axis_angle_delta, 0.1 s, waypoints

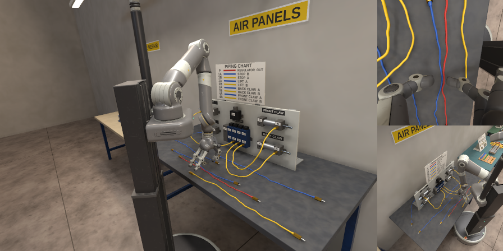R 242 202 78, 1 0 -100, -84 -54 0, 24, tips 0 -25 158, 30 125 157, 0 22 160, -30 125 157. Base. Camera 197 -926 701, -5 95 -31, 99 2 -10

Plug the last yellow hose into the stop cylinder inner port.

position: 0.1 -0.1 0.1; rotation: 0.26 0.21 -0.94 0.6; gripper: 2.4; thumb: 0.0 0.0 0.0; index: 0.0 0.1 0.0; middle: 0.0 0.0 0.0; ring: 0.0 0.0 0.0
base: -0.5 0.0 0.0
